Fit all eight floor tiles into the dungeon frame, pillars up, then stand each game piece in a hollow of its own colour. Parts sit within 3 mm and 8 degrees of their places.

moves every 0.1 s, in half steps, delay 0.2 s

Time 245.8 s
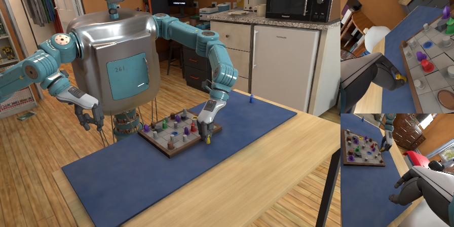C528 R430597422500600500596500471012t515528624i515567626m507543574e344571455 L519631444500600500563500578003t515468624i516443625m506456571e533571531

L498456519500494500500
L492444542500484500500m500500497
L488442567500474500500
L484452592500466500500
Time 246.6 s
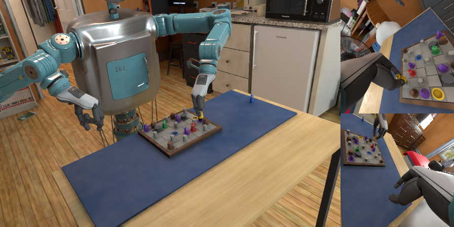C528 R430597422500600500596500471012t515528624i515567626m507543574e344571455 L515615466501600500537500593003t515467624i516443625m507456566e550554551

L486534560500476503500
L493542535502486501500
L496538515
L498526506
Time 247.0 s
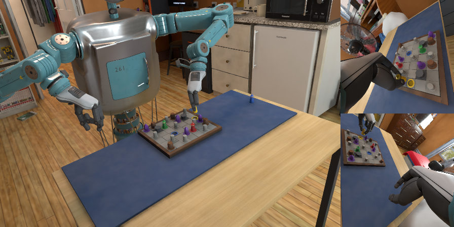C528 R430597422500600500596500471012t515528624i515567626m507543574e344571455 L512620482500600499517501599003t515467624i516443625m507456566e555552564

L499514502502500501500
L500506500
hold
hold
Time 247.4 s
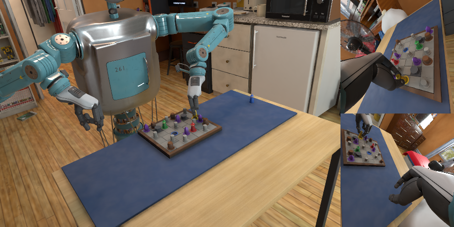C528 R430597422500600500596500471012t515528624i515567626m507543574e344571455 L511625483500600500516500599003t515467624i516443625m507456566e556555565

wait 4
L501502498
L501504496
L500508497
L500510497
L500512500
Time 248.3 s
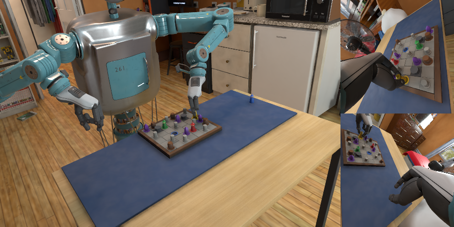C528 R430597422500600500596500471012t515528624i515567626m507543574e344571455 L512625483500600500516500599003t515467624i516443625m507456566e556556564

L500512500
L500510500
L500506500
hold
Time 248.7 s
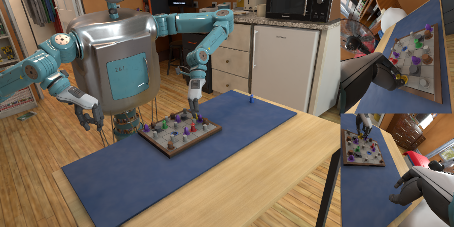C528 R430597422500600500596500471012t515528624i515567626m507543574e344571455 L512628483500600500516500599003t515467624i516443625m507456566e555557564

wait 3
Lt501496499i501504499
Lt500499500i500501500
Lt500501500i500499500
Lt500502500i500499500
Lt500502500i500498500
Lt500503500i499497500
Lt500504500i499493500m500500502
Lt500503500
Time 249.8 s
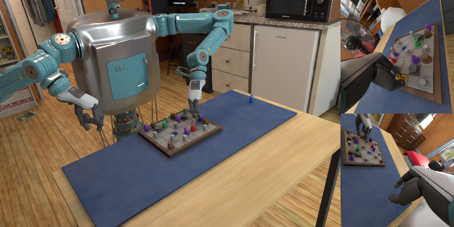C528 R430597422500600500596500471012t515528624i515567626m507543574e344571455 L512628483500600500516500599006t515470624i516441626m507456566e555558563

Lt500501500m500500502
Lm500500502
L500498500m500500502
L500494500m500500502
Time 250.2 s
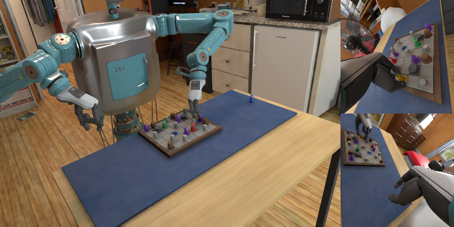C528 R430597422500600500596500471012t515528624i515567626m507543574e344571455 L512628483500600500516500599013t515473624i515434626m507456568e555558563

L502482501m500500502
L503464502m500500502
L513454505500496500500m500500502e503466515
L535454514500492500500m500500502
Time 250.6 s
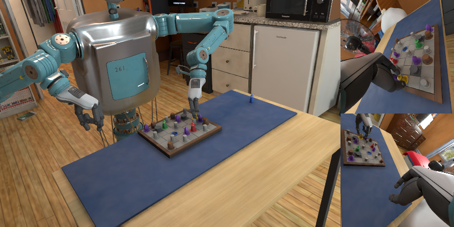C528 R430597422500600500596500471012t515528624i515567626m507543574e344571455 L512626483500600500516500599013t515473624i515434626m507456571e556557564

L557464527500486500500m499500502
L583480540500482500500
L603492547500478500500m500500502
L610498551500474500500
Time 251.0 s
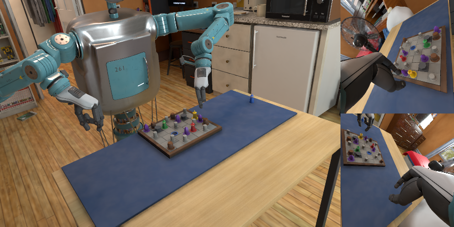C528 R430597422500600500596500471012t515528624i515567626m507543574e344571455 L521617487500600500508500600012t515473624i515434626m506456573e557551571

L612500552501474498500m500500501e502500578
L612500552501474498500e497500572
L610500551500474500500e494504569
L612500552500474500500
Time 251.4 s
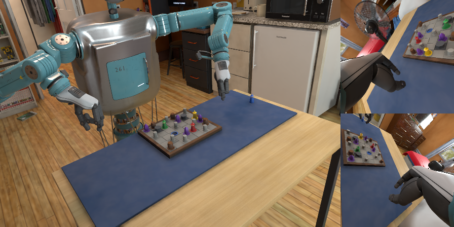C528 R430597422500600500596500471012t515528624i515567626m507543574e344571455 L544617498500600500490500600012t515473624i515434626m506456574e559552589

L609502549501476498500
L598504544501478498500
L580506537500482500500
L553514526500488500500
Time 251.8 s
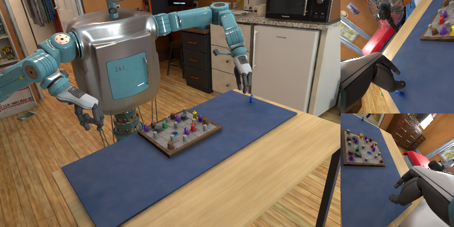C528 R430597422500600500596500471012t515528624i515567626m507543574e344571455 L567617508500600500472500596012t515473624i515434626m506456574e557553602

L529520515501492498500
L512518504
L503510500
hold
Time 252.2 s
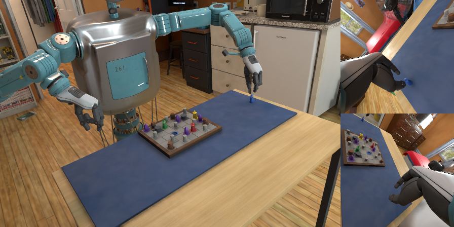C528 R430597422500600500596500471012t515528624i515567626m507543574e344571455 L577620513500600500464500593012t515473624i515434626m506456574e557555605

hold
hold
L500500500
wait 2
L500502500t500501500i500499500
L500506500
L500514500
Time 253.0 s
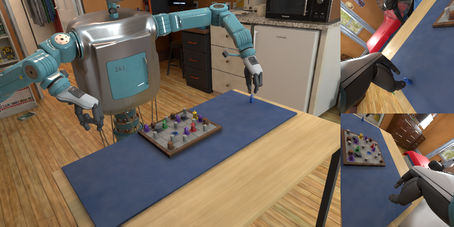C528 R430597422500600500596500471012t515528624i515567626m507543574e344571455 L577621513500600500464500593012t515473624i515434626m506456574e557555605

L500520500
L500528500
L498532499
L500532500
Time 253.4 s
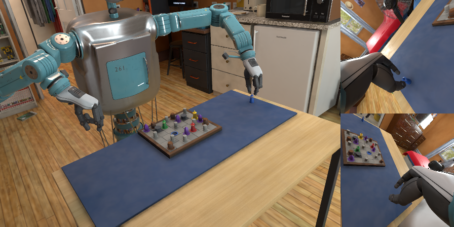C528 R430597422500600500596500471012t515528624i515567626m507543574e344571455 L577623513500600500464500593014t515473624i515433626m506456574e557556605

L500524500
L500516500
L500508500
Le501496498
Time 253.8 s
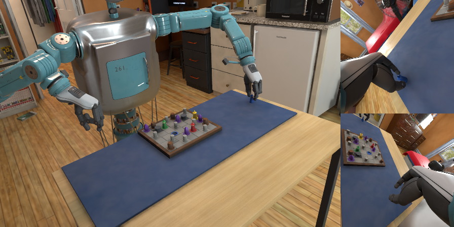C528 R430597422500600500596500471012t515528624i515567626m507543574e344571455 L577630513500600500464500593014t515473624i515433626m506456574e557557603

hold
hold
hold
Lt500497500i500504500
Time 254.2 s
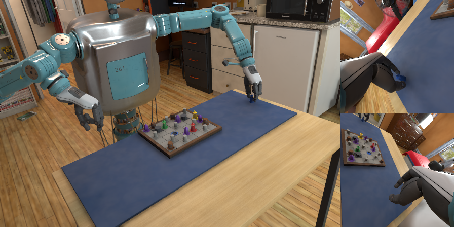C528 R430597422500600500596500471012t515528624i515567626m507543574e344571455 L577631513500600500464500593014t515473624i515433626m506456574e557557603

Lt500495500i500506500
Li500506500
Lt500496500i500507500
Lt500496500i501506500
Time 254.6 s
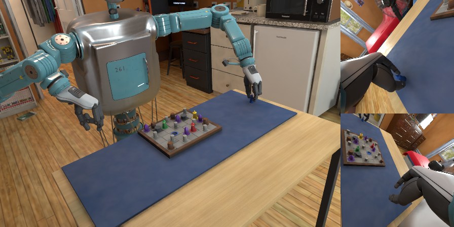C528 R430597422500600500596500471012t515528624i515567626m507543574e344571455 L577631513500600500464500593010t515471624i515436626m506456574e557557603

Lt500496500i501507500
Lt500499500i501504499
Lt500495498i501507497m500500498
L500500500m500500497
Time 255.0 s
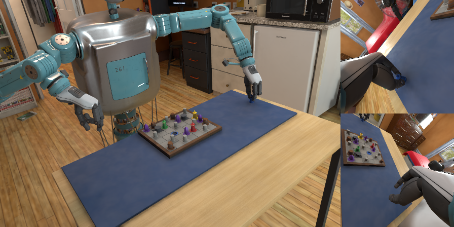C528 R430597422500600500596500471012t515528624i515567626m507543574e344571455 L577631513500600500464500593004t515468625i516442627m506456574e557557603

L500496500t501491498i501507498m500500497
L498488499m500500497
L492468494t501492498m500500497
L480452487
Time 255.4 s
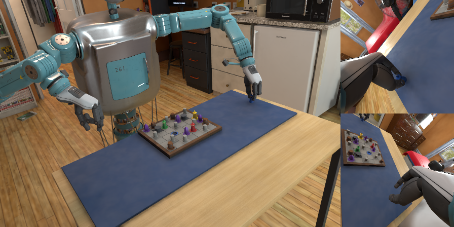C528 R430597422500600500596500471012t515528624i515567626m507543574e344571455 L577630513500600500464500593003t515468624i516443626m506456572e557557603

L457440474i501508497m500500497
L434440458
L414454445i501508498m500500497e507476452
L401472438e508476435
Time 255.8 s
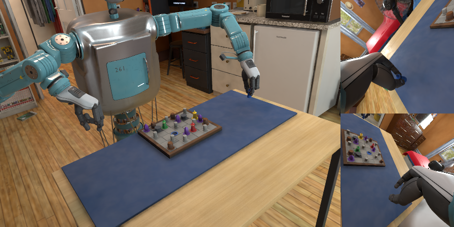C528 R430597422500600500596500471012t515528624i515567626m507543574e344571455 L572621510501600500464500593003t515467624i516443626m506456569e557555603

L397488434e506484424
L395496433499500502500e502490413
L397500434e497492406
L397500434e489494397
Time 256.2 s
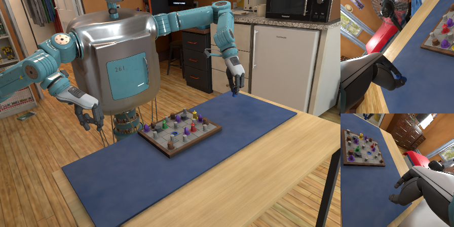C528 R430597422500600500596500471012t515528624i515567626m507543574e344571455 L553614498501600500464500593003t515467624i516443626m506456566e559551590

L395500433e481496394
L395500433e473498392
L397500434e464500393
L398502436e455500396
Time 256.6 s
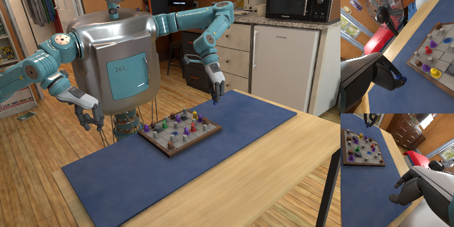C528 R430597422500600500596500471012t515528624i515567626m507543574e344571455 L530614483500600500464500593003t515467624i516443626m506456566e557549569

L397502434e445502398
L397506437e438508404
L408520443e437518415
L423534450e443526433
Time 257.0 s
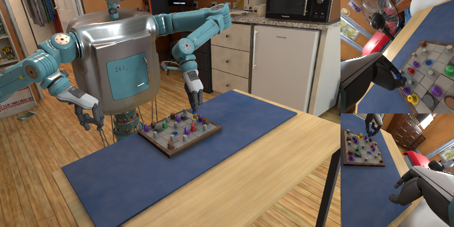C528 R430597422500600500596500471012t515528624i515567626m507543574e344571455 L508614469500600500464500593003t515467624i516443626m506456566e547549546

L446540465e456528453
L469540481e472526471
L488530493
L497516498
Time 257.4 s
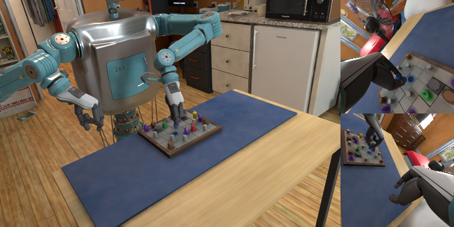C528 R430597422500600500596500471012t515528624i515567626m507543574e344571455 L492621459500600500464500593003t515467624i516443626m506456566e535554531

L500506500
Lt502493498
hold
hold
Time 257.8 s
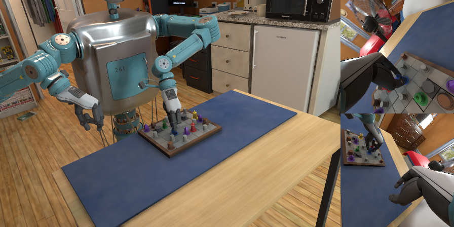C528 R430597422500600500596500471012t515528624i515567626m507543574e344571455 L490625458500600500464500593003t515467624i516443626m506456566e533557530

hold
hold
hold
L502500501498500499500
